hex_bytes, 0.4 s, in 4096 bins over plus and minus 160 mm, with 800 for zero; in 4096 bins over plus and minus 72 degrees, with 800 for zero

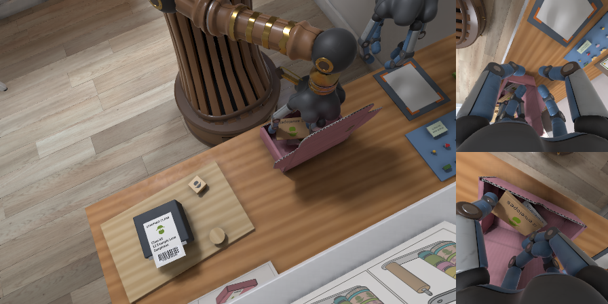R 171 723 335, 2 100 -6, 99 -1 10, 91, tips 0 -99 180, -15 0 151, -2 11 179, 25 0 113. L 359 623 479, -1 96 -29, 98 6 18, 46, tips 0 32 179, 33 0 179, 0 -33 178, -33 0 179. Base. Camera 1601, -7 94 34, 100 7 0

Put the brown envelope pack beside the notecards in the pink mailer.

8048F6A158008008009478008397E5800800800800800800800800800800800800800800800C49800800800800800800800800800800800800800800800
